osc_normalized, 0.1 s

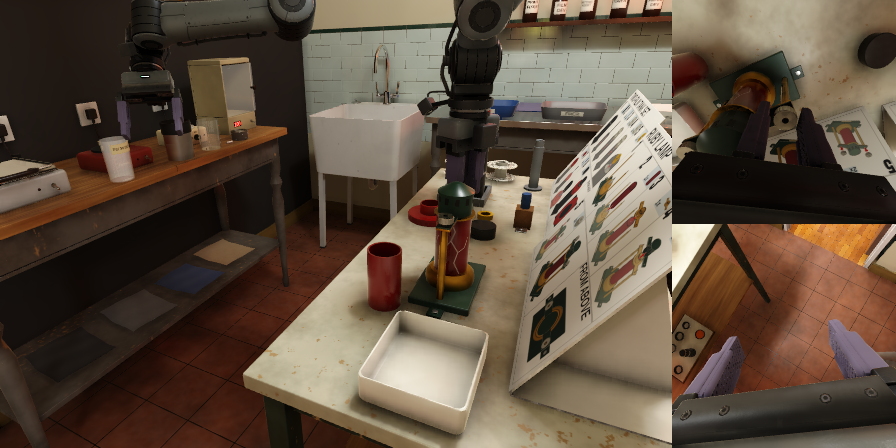R 455 -475 251, 44 37 -82, 64 -77 0, 94. L 339 142 165, 0 0 -100, -84 54 0, 32. Base. Camera 1062 279 415, -80 -44 -40, -46 89 -4

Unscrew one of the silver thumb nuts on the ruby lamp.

[0.000, 0.000, 0.000, 0.000, 0.000, 0.000, -1.00, 0.000, -0.001, -0.003, 0.002, 0.005, -0.006, 0.61, 0.000, 0.000, 0.000]
